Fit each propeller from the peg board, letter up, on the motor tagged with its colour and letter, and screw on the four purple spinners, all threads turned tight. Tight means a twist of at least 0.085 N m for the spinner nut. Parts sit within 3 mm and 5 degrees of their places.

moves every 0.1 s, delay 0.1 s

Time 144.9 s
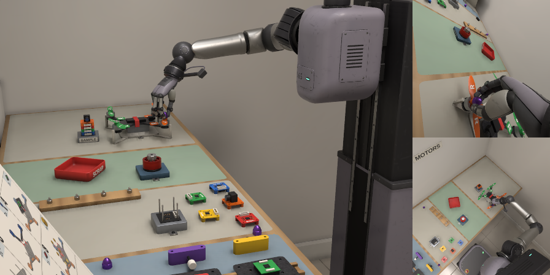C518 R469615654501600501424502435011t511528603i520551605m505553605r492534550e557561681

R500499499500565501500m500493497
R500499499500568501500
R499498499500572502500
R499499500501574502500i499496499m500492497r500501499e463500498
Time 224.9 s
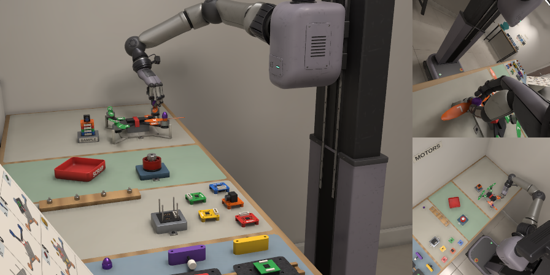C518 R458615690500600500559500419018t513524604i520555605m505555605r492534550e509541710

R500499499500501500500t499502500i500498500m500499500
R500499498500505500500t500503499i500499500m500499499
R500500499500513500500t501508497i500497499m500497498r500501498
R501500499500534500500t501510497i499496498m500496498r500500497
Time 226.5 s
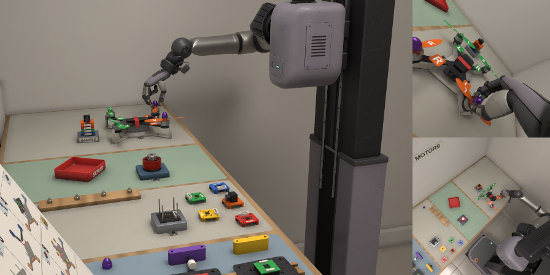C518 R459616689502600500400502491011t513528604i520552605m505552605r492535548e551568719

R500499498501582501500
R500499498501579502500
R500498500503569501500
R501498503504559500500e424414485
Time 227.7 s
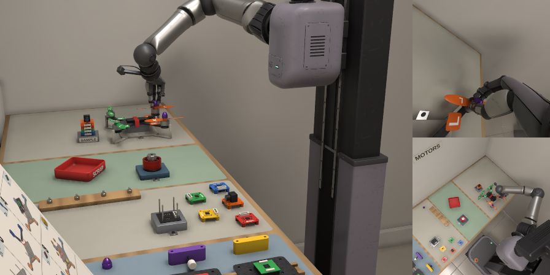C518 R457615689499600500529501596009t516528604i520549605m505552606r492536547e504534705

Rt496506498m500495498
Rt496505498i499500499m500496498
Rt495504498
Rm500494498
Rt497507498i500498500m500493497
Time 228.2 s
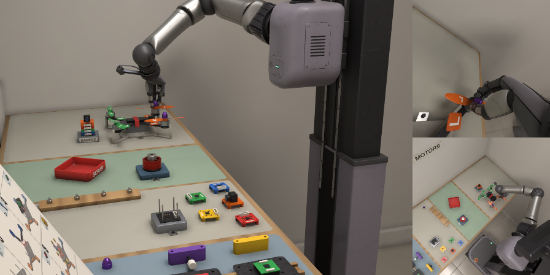C518 R457615689499600500531501595011t514528604i519550604m505553606r492536547e504534704

hold
Rt500504499i500499500m500497499
Rt501500500i499500499m500501500
R503499499501496499500t501498500i499502499m500502500
R503499499501489499500t500498500i500502500m500503500
R502499500500472499500e516506514
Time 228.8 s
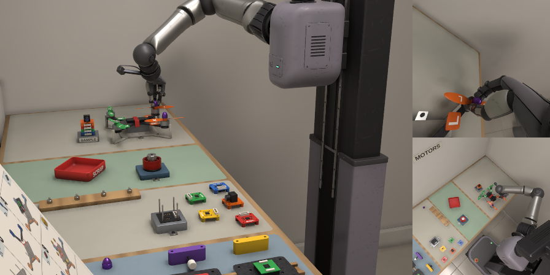C518 R458615689499600500530500596015t514526604i519552604m505554606r492536547e504534704

R501499501500453499500t500499500i500501500
R501499500500443500500e548537536
R502500497500442500500i500499500e560565537
R501500495500445501500i500499500e567581530
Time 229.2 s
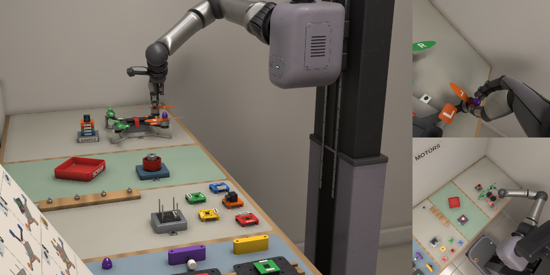C518 R458615690500600500483500599019t514523605i520553604m505556606r492536547e512538711

R500500495500443501500t499502499e571582518
R500499499501437501500t499501500r500500501e576569509
R502498503502431501500
R503498504502427502500
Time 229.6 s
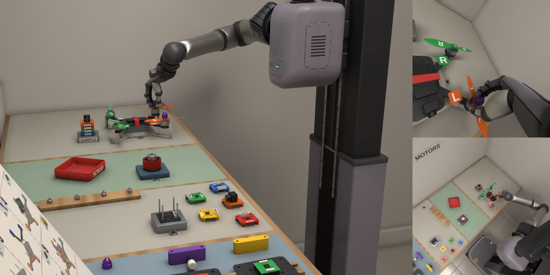C518 R458616688501600497427503568018t514525604i520553605m505557606r492536548e532562718

R502498504502426502500
R501498504501428502500e532495502
R500498502501431502500e514489503
R499498501500433502500
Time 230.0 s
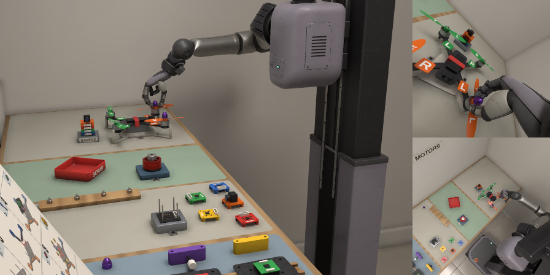C518 R459616689502600500400502496018t513525604i520554605m505557606r492536548e550567719

R498498501500433502500
R498499500499430502500e469492501
R498499499499426502500
R499499498498423501500t500499500
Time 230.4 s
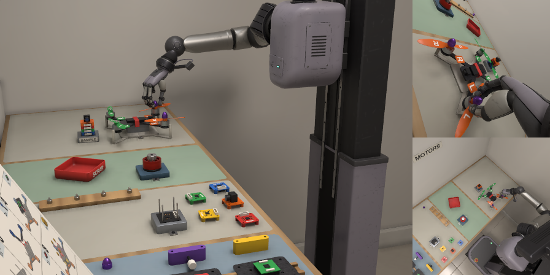C518 R459616690502600501428502431018t513525604i520554605m505556606r492536548e547564720

R499498498499422501500
R500498499499422501500i500499500
R499497500499423501500
R499497500499423500500t500500499
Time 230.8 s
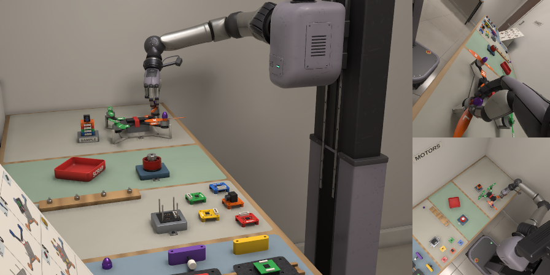C518 R459616690500600501503501400017t513524604i520552604m505556605r492536548e528555719

R499497499499423500500i500501500e433461460
R499498497499423500500
R499498497499427499500
R500499497499446499500t500500501i500501501r500499502
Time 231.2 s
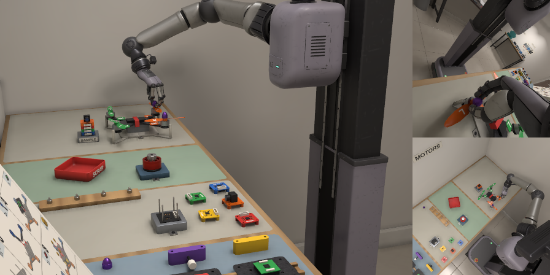C518 R458615690499600501576501435018t514524604i520552604m505556606r492536548e507541708

Rr500499503
Rt499500501i500502501r500499504
R501499500500495500500i500502500r500499504
Rr500499504
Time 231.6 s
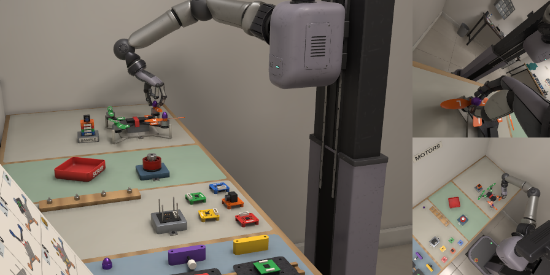C518 R458615689500600500594500467019t513524605i520554606m505556606r492534552e500538702

hold
hold
Rt500504500i500496500m500495500
R501499499500501500500t500504499i500498500m500497499
R501499499500504500500t501509498i500496499m500495498r500500499
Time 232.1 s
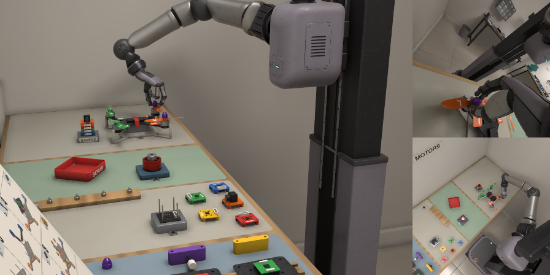C518 R458615689500600500595500468018t513524605i520555605m505555606r492534555e500538701

R501499499500511500500t500502500i500499500m500499500r500500501
R501499499500530501500t500506498i500498499m500497499r500500499
R502499500501551501500t501510497i499496499m500496499r500500498
R502499500500566500500t501512497i499495499m500495498
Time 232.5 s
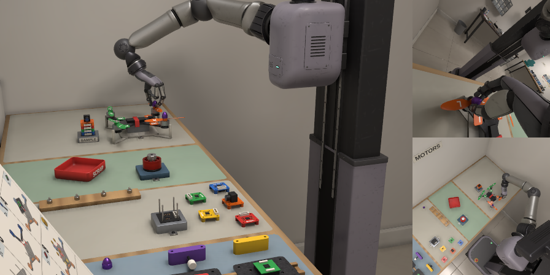C518 R458615689500600500590500457013t513527605i520552605m505552605r492534555e501538703

R502499500500574500500t502511497r500500498
R502499500499576500500m499494498r500500498
R502499498499577500500r500500498e575559534
R501500497498578500500t503509497r500500498
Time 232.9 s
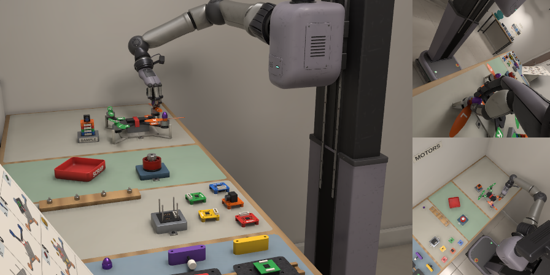C518 R458615690499600502538502408011t511528604i519552605m505553605r492534552e515544714

R501499498499578501500
R501499500500579501500t503511497m500496498r500500498
R501498500500578501500
R501498500500576501500e547517499
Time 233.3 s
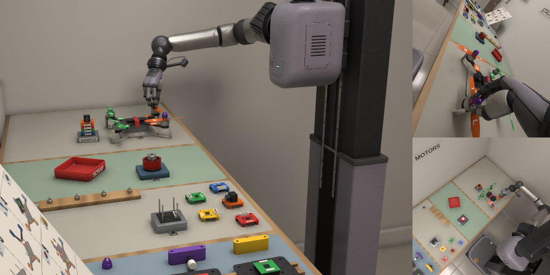C518 R458616689501600501457501410011t512527604i519550605m505551605r492534550e538562719

R501498500499572502500m500495498r500501498
R501499499500570502500e522515496
R500499499500570502500
R500499499501572502500e491514496
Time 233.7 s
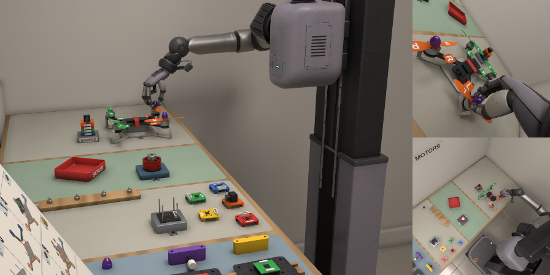C518 R459616689502600501405502468011t512529604i520552605m505552605r492535548e551567719

R500499499501574502500t502508497i499494497m500493497r499501499
R499499499501576502500
R499499498501578502500
R500498498502572502500
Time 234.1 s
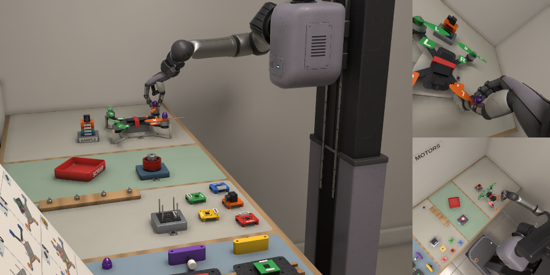C518 R459616689502600498410503543011t512529604i520552605m505552605r491535547e544569718

R501497501503561501500
R502497504504550501500i500496500m500492498r500501500e434415483
R503497505504544500500t501505499e445423477
R503497504503547500500m500488496
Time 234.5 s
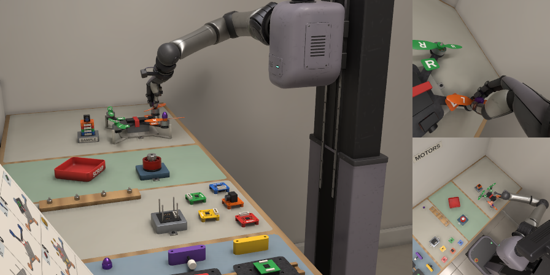C518 R458616688500600498458502591009t513531603i520550604m505555605r491536546e522551717

R502498502501556500500t500508498m500491497
R501499500501556500500t500510497m500494498
R500499498501541499500m500498499
Rt502509497i499498499m500500499
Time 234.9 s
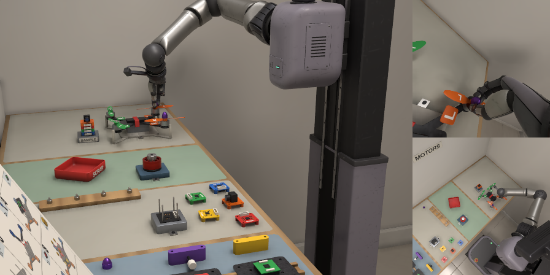C518 R458615690499600500512501599011t512526605i520550605m505549604r491537547e507535707

Rt504508498m500499499
Rt505506498i499498499r500499501
Rt505507498
Rt504508498i499497499
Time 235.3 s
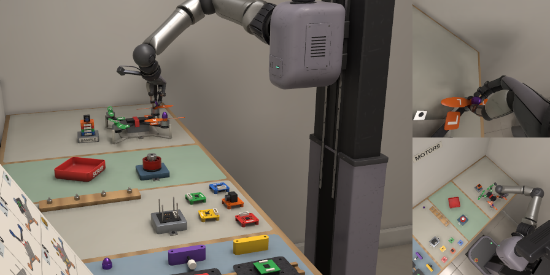C518 R458615689500600500531500595012t511527604i520552605m505550604r491536547e503533704

Rt502504499i500498500m500499500
Rt499500500i500499500m500499500
R501499500500497501500t499499500i500501500m500501500r500501499
R501499500500492501500t500498500i500503500m500503500
R501500499500481500500t500498500
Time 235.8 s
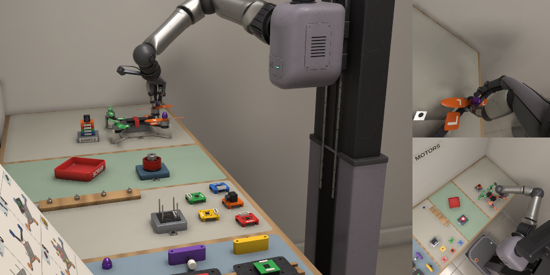C518 R458615689500600500530500595014t511525605i520552605m505551604r491536547e503533704

R501500499500467500500e520509518
R501500499500457500500
R501500500500454500500t501499500m500501500r500499504
R501500499500456500500
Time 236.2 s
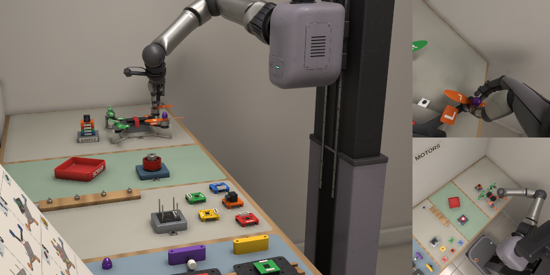C518 R458616690500600500496500600018t511523605i520555605m505554605r491536547e508535708

R500501496500456500500r500499504e555574528
R500501495500454500500r500499503e564587521
R501500498501457501500m500501501r500499503
R502498502502470501500i500501500
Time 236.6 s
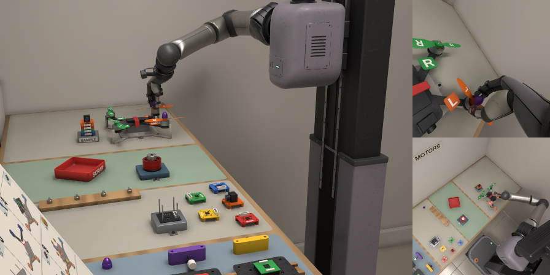C518 R458616688501600499449502586020t512523605i520555605m505555605r491535552e524553717

hold
Rr501499501
Rr501499502
hold
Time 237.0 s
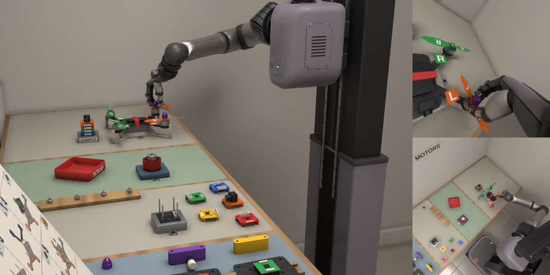C518 R459616689500600500433500574020t512523605i520556605m505555606r492534554e534565718

Rr500500501
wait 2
R499499499t500505500i500495500m500494500
hold
Rt500505500i500494500m500494500
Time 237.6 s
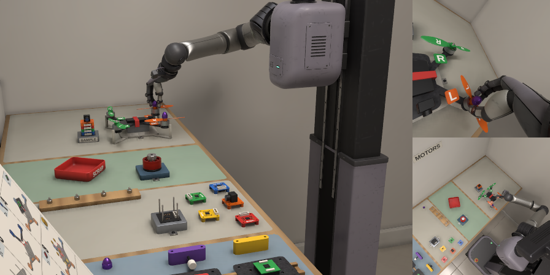C518 R459616689500600500433500574016t512525605i520554606m505552606r492534555e535565718

R500499498i500499500m500499500
Rt501510497i499495498m500495497
R501500498499502500500t502521492i498490496m500490495r500500498
R500500498499511500500t504527487i497486494m499486492
R500500497499522500500r500500497
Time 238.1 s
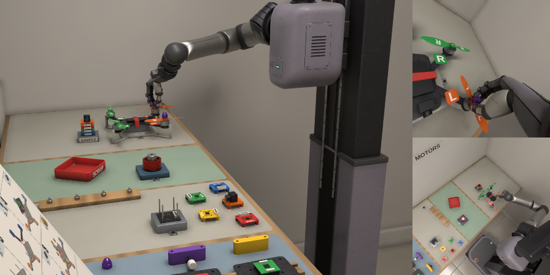C518 R459616689500600500434500575010t513528604i520551605m505550605r492534554e534564718

R499499497500531500500t502522490i498486495m500487494
R499498500501537500500t503519492i498487496m501488495r500500498e443422485
R498498502501549500500t504520492i497485495m501486494r500500498
R498498500501561500500t505524489i496485494m499485492r500500498
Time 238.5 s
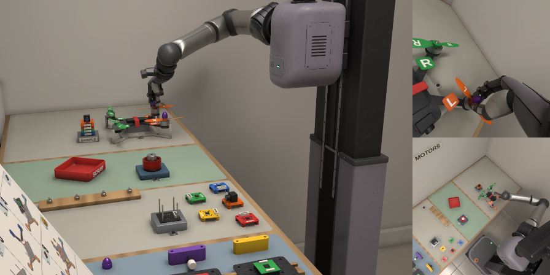C518 R459616689500600499461501592008t510530603i521551605m505550605r492534551e523552717

R498499498501553500500t507526488m499487493r500500498
R498499496501535501500t509527488i497488495m498489495r500500498
Rt512526488m499489494r500501498
R498498497500506500500
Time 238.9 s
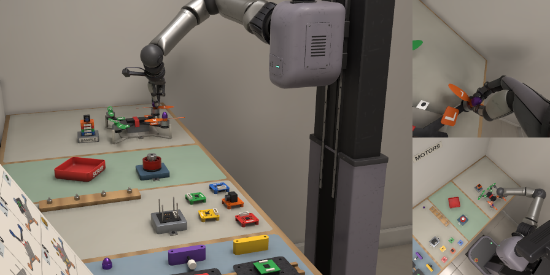C518 R458616689500600500511500599006t506530603i520549605m505548605r492534549e507534706

Rt514525489i498486494m500489494
hold
Rr500501499
R497499498t512521491i496488495m499490495
Rt505509497i498495498m499496498
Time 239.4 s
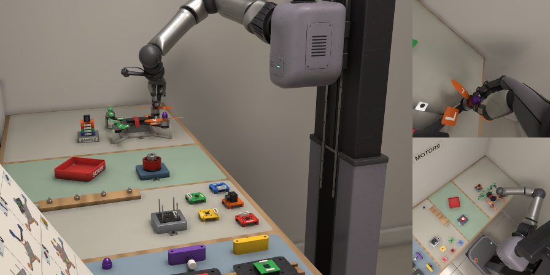C518 R459616689500600500514500599005t507531603i522550605m506548604r492535547e505533705

R497499499t500499500i500501500m500501500r500499501
R497499500t500498500i500501500m500502500
R498499501t500497500i500503500m500502500
R499499501500495500500t501497500i500504500m500503500e506505506
R499499500500489500500t504496501i499504500m500504500r500500503
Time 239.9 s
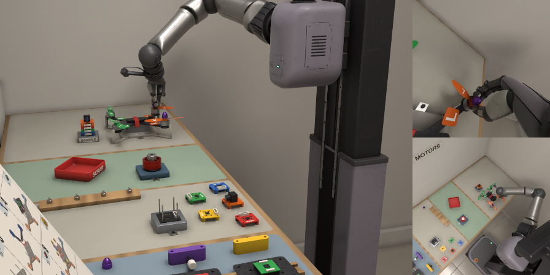C518 R458616689500600500514500599011t506527603i522552605m506551605r492534548e505533705

R500499500500474500500t506496501m500505500r500499505
R501499501500460500500t507497501m500503500r500499505
R502500499499452500500i499500500r500500504
R501500496499453500500t502500500e562583532
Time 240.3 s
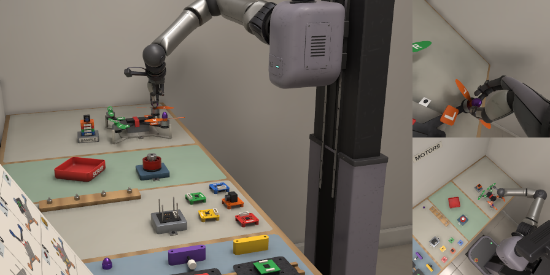C518 R458616690500600500492500600021t511522604i521556605m506556605r492533553e510536710

R501501494500457501500r500500502e560588520
R500500496501461501500t500502500e553571509
R501499501502471501500t499501500
R501498502501482501500t499501500
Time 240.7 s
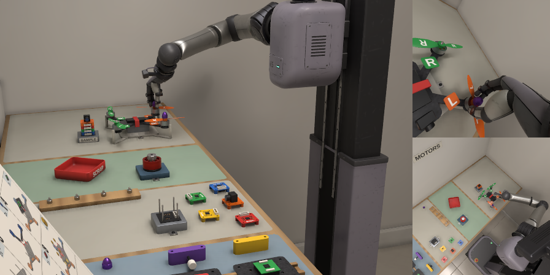C518 R458616689500600499446501584021t513522604i520555605m506556605r492534555e528560718

hold
hold
hold
hold
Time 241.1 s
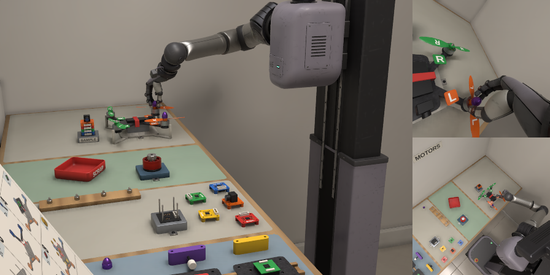C518 R458616690500600500433500575020t513523604i520555605m506556605r492533555e535566718

Ri500499500
Rt500505500i500495500m499495500
R500500498501500500500
Rt500505500i500495500m500495500
R501499497t500499500m500495500
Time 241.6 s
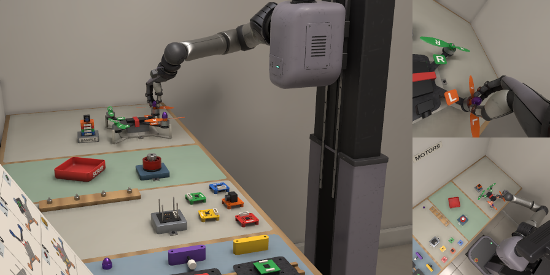C518 R458616689500600500433500575014t513526605i520552606m505552605r492533555e535565718

Rt501506498i499497499m500498499
R501499498500502500500t502518493i498491496m500493496r500500498
R500500497500511500500t503528487i497486494m499488493
R500500497500522500500t503525489r500500497
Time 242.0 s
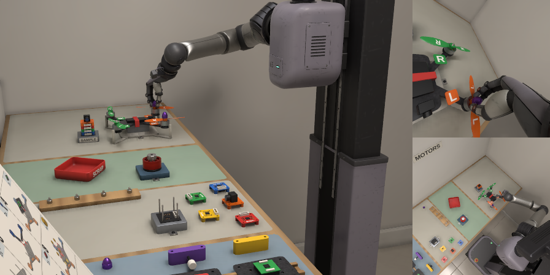C518 R458616689500600500434500575010t513528604i520551605m505551605r492534554e534565718

R499499498500530500500
R500499500500536500500t504525489i497485494m500486493r500500498e445424486
R500498502500547499500t506525488m500484492r500500498
R500498502501560499500r500500498
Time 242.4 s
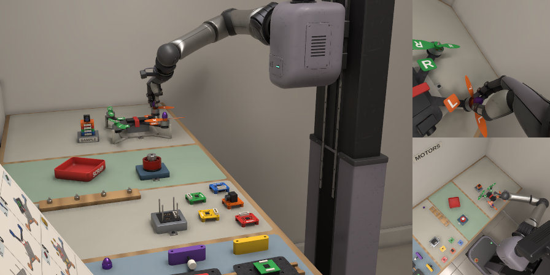C518 R458616689500600500460500592009t510529603i520549605m504552605r492534552e523552717

R499498499501554500500t508527487m501487493r500500498
R499499498501537501500m502491495r500500498
hold
hold
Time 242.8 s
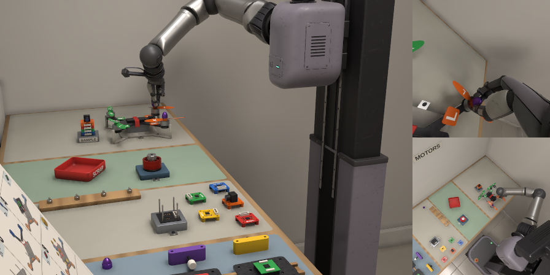C518 R458616689500600501511499599008t507529603i519549605m505549604r492534549e506534706

Rt512527487m499488494r500501499
hold
Rt512525489i498487494m499489495
Rt506511497i499494498m500495498
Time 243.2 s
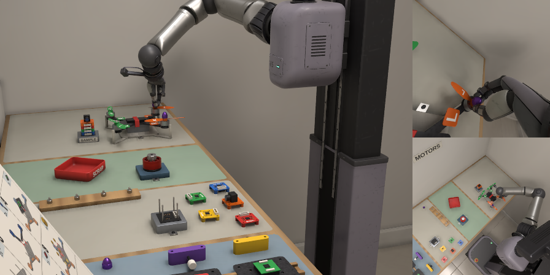C518 R458616689500600501515499599007t507530603i519550605m504549604r492534548e505533705

R499499499t500499500i500499500m501501500r500499501
R499499500t499498500i500501500m501503500
R499499501t500497500i499502500m501503500
R500499501500495500500t500497500i499503500m501503500
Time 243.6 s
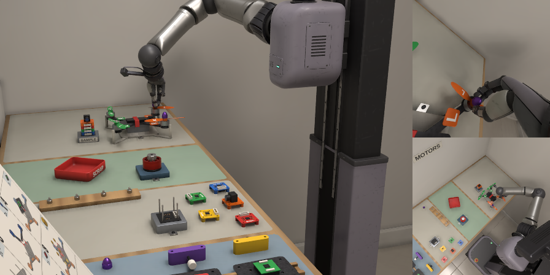C518 R458616689500600501515500599012t506527603i520552605m505552604r492534549e505533705

R500499500500489500500
R501499500500477499500t501498500
R501499500500463499500m500499500
R502499501500455500500e548543534
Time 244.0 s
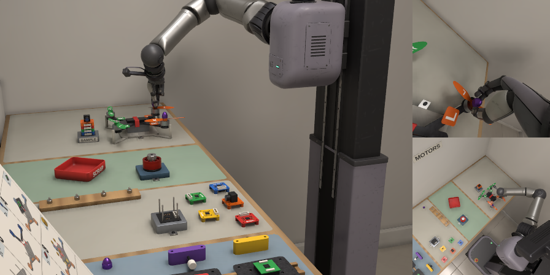C518 R458616690500600500500500600017t506524603i519554606m505554604r492534549e507534707

R501500498499456500500t500501500e558578534
R501501495499462500500
R500501495500467500500
R500499498501470501500t502500500m500501500r500500502
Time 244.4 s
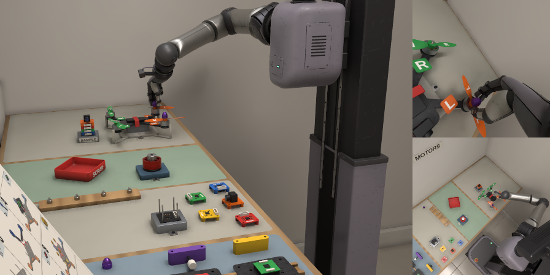C518 R458616689501600499456501590017t507524603i519554606m505553604r492534549e522551717

R501499501502475501500t503499501i501501500m500502501r500500503
R501499501501483501500r500500503
hold
R500499500t502500500m500501500r500500502
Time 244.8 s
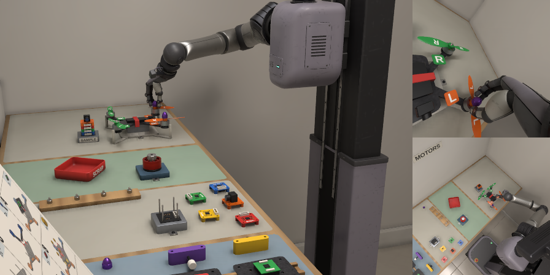C518 R458616690500600500434500575019t509523604i520555606m505554605r492533552e534565718

Rt502500500r500500502
Rt502500500r500500502
Rr500500502
Rt501500500
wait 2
Rt501495500i500505500m500505500
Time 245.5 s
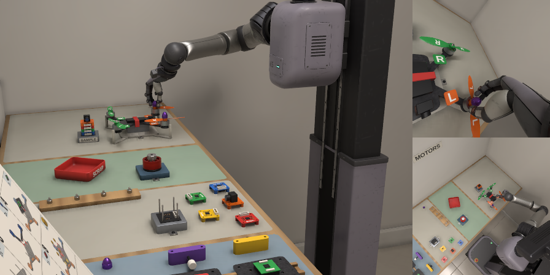C518 R458616690500600500433500574019t512523604i520555606m505555605r492533555e535566718

R500498499
R500492499
R500484499i500501500
R500472499
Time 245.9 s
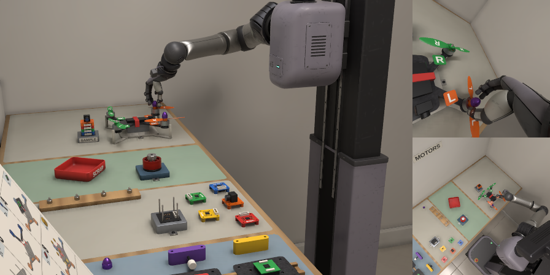C518 R458614690500600500433500574029t513519604i520560606m505560605r492533555e535566718

R501462499e501502500
R501459499e498501499
R501462499e496498499
R500473499e497498500
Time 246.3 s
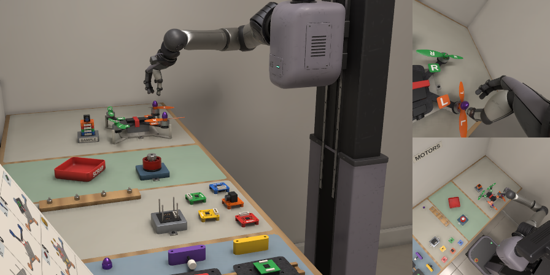C518 R458604690500600500433500574029t513519604i520560606m505560605r492533555e535566718

hold
hold
hold
hold
